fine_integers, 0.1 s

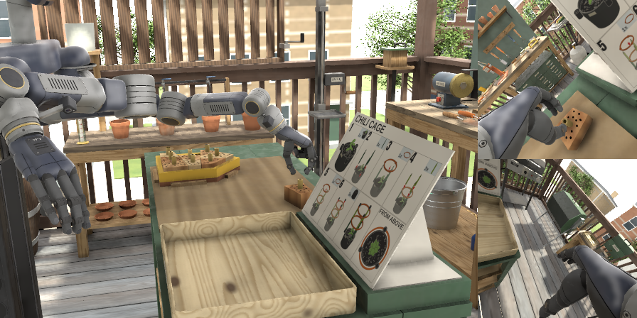R 323 -574 249, 3 -3 -100, 78 -63 5, 96, tips 15 -12 123, 21 106 124, 4 106 125, -13 107 122, -28 104 102. L 760 104 116, 5 0 -100, -100 -2 -5, 24, tips 15 -27 124, 24 -66 125, 6 -66 125, -10 -40 66, -21 -39 59. Base. Camera 657 -1353 559, -5 96 -27, 100 4 -3
32307,-57443,24885,27949,13336,266,9600,1495,-1205,12306,2111,10565,12424,395,10633,12532,-1254,10668,12163,-2815,10436,10223,76035,10416,11597,-22202,21708,-598,2400,1479,-2735,12424,2354,-6623,12506,646,-6648,12520,-974,-3982,6591,-2136,-3884,5939,0,0,0

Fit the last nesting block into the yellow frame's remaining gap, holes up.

32323,-57434,24881,27946,13335,258,9600,1492,-1200,12307,2112,10562,12425,393,10631,12533,-1256,10666,12164,-2816,10434,10224,76010,10647,11515,-22202,21707,-589,2375,1414,-2717,12426,2352,-6626,12505,648,-6653,12517,-976,-3985,6569,-2115,-3887,5930,1,-2,0
